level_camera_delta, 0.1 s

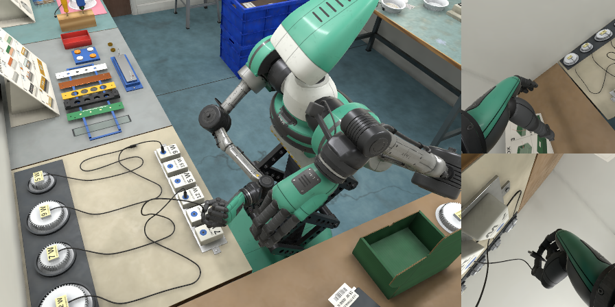R -49 951 662, -100 -1 8, -8 1 -100, 0, tips 17 37 105, 19 56 108, 7 45 63, -10 42 56, -22 42 51. L 125 583 395, 0 100 0, 90 0 43, 96, tips 15 12 123, 21 -106 124, 4 -106 125, -13 -107 122, -28 -104 102. Base. Camera 1089, 3 72 69, 100 -5 0

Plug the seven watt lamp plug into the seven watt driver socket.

R500505499500500499501t503519488i505480486m500500500r500500500l500500500 L500500500 B500500500
